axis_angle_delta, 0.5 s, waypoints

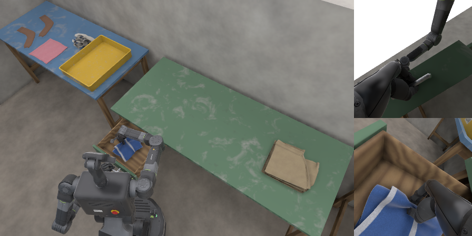R 529 77 696, -18 -12 -98, 62 76 -21, 6, tips 13 28 124, 22 48 125, 5 48 126, -13 49 123, -27 49 110. L 310 104 714, 67 -66 -34, -25 24 -94, 0, tips 15 -39 123, 21 -48 125, 5 -44 121, -12 -47 121, -27 -46 108. Base. Camera -380 -519 2458, 55 8 -83, 6 -100 -6

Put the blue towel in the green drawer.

right position: 1.9 2.9 12.5; rotation: 0.66 -0.63 0.40 12.3; gripper: 0.0; thumb: 0.8 4.4 -2.1; index: -0.4 -2.3 -1.2; middle: 0.0 -1.3 -0.7; ring: 0.0 -0.2 -0.1; little: -0.1 -0.1 0.0
left position: 0.0 0.0 0.1; rotation: 0.88 0.47 0.10 0.2; thumb: 0.2 -3.2 -1.6; index: -0.3 2.1 -1.1; middle: 0.0 0.3 -0.1; ring: 0.0 0.0 0.0; little: -0.1 0.2 -0.1
base: 0.0 0.0 0.0
